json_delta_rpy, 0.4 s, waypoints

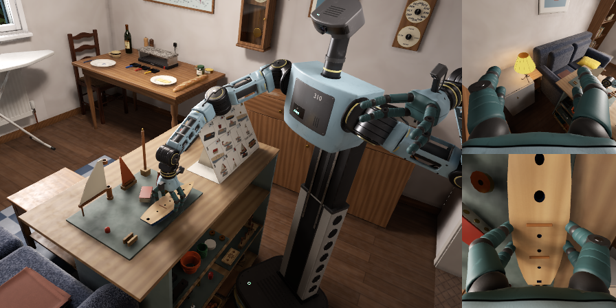R 569 -192 49, 0 0 -100, -51 86 0, 71, tips 19 -43 131, 19 44 131, -19 46 131, -19 -45 131. L 307 409 645, 94 -10 -33, -9 -100 3, 112, tips 19 66 131, 19 -66 131, -19 -66 131, -19 66 131. Base. Camera 900 751 924, -45 -71 -54, -87 49 8

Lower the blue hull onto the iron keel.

{"right": {"position": {"x": 0.2, "y": -0.2, "z": 16.2}, "grip": 0.50, "thumb": {"thumb_x": 0.0, "thumb_y": 13.7, "thumb_z": -0.9}, "index": {"index_x": 0.0, "index_y": -23.9, "index_z": -3.0}, "middle": {"middle_x": 0.0, "middle_y": -24.8, "middle_z": -2.0}, "ring": {"ring_x": 0.0, "ring_y": 22.8, "ring_z": -2.0}}, "left": {"position": {"x": -0.3, "y": 0.4, "z": 0.0}}}
